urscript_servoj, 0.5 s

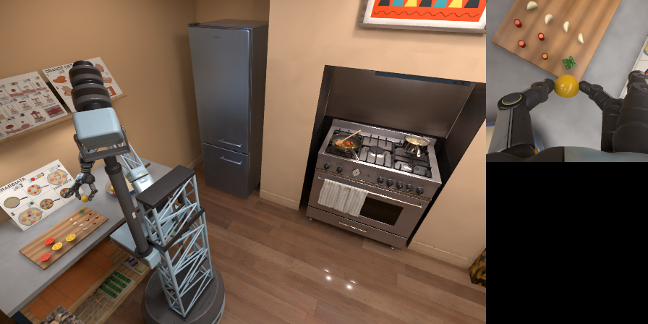R joints 14 41 12 99 24 54 -49, 709 71 101, -13 46 -88, 88 46 11, 44, tips 0 -36 176, 30 114 166, 0 32 178, -30 111 167. Torso joints 489. Base. Camera -881 619 1288, 41 -71 -57, -87 -50 0
servoj([0.2420, 0.7079, 0.2179, 1.7307, 0.4122, 0.9356, -0.8595])
rq_move(181)
set_thumb([0.000, -0.036, 0.176])
set_index([0.030, 0.114, 0.166])
set_middle([0.000, 0.032, 0.178])
set_ring([-0.030, 0.111, 0.167])
set_torso([0.489])
set_base([0.000, 0.000, 0.0000])

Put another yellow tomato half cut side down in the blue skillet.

servoj([0.4075, 0.7393, 0.1893, 1.6420, 0.3576, 1.0516, -1.0064])
rq_move(206)
set_thumb([0.000, -0.032, 0.175])
set_middle([0.000, 0.027, 0.177])
set_base([0.000, 0.000, -0.0001])
